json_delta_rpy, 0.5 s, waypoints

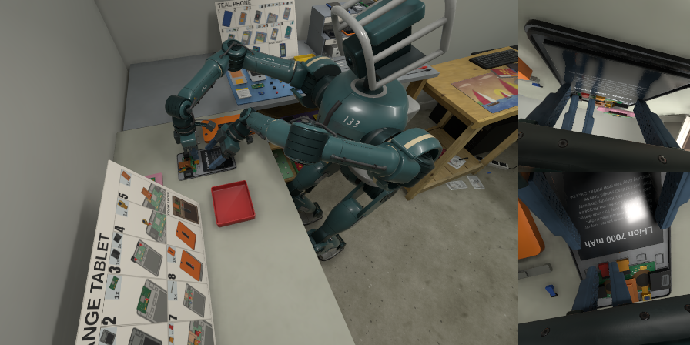R 548 -206 874, -1 0 -100, 17 99 0, 16. L 498 -170 873, 75 -12 -65, 16 99 0, 86. Base. Camera 571 426 1516, -25 -56 -79, -91 42 -1

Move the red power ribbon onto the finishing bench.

{"right": {"position": {"x": 1.1, "y": -0.3, "z": -6.3}, "rotation": {"roll": 0.0, "pitch": 0.1, "yaw": 0.0}}, "left": {"position": {"x": -1.2, "y": 0.3, "z": -9.8}, "rotation": {"roll": 0.5, "pitch": 1.3, "yaw": 0.0}}, "base": {"forward": -0.1, "left": 0.2, "turn_left": 0.0}}
